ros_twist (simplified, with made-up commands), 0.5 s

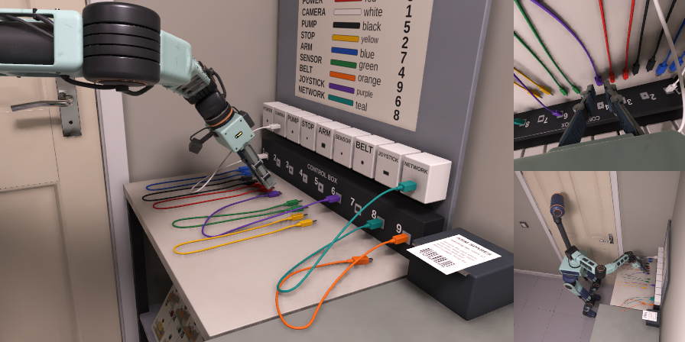R 696 114 51, 58 1 -82, -1 100 0, 22. Base. Camera 249 -744 405, 42 84 -33, 90 -44 1

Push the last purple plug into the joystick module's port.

twist: {linear: {x: 0.009, y: 0.003, z: -0.019}, angular: {x: 0.00, y: 0.00, z: 0.00}}
gripper: {position: 0.022}
cmd_vel: {linear: {x: 0.000, y: 0.000}, angular: {z: 0.000}}
